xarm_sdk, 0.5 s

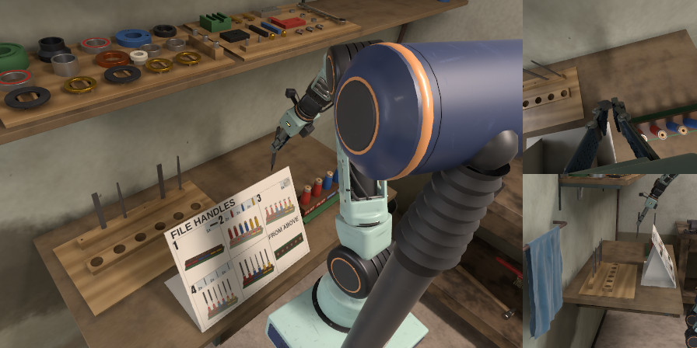R 527 -193 261, 43 6 -90, 13 -99 0, 12. Base. Camera -155 450 942, 57 -50 -65, -59 -80 9
arm.set_servo_cartesian([527.2, -192.9, 260.8, -179.8, -25.8, 7.6])
arm.set_gripper_position(71)
base.move(0.0, 0.0, 0.0)

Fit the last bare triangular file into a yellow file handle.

arm.set_servo_cartesian([498.7, -314.0, 278.6, -179.8, -25.8, 7.2])
arm.set_gripper_position(0)
base.move(0.1, 0.2, 0.0)
